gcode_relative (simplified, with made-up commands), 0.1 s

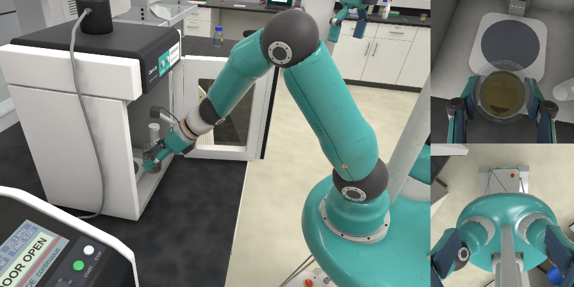R 304 11 1266, 0 0 -100, 0 -100 0, 96. L 473 505 950, 42 58 -70, 81 -59 0, 52. Camera -169 746 1444, 68 -49 -54, -55 -83 5

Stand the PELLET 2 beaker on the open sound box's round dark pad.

T2 G91 G1 X11.9 Y13.0 Z-1.2 A0.0 B0.1 C-0.5 S43.0
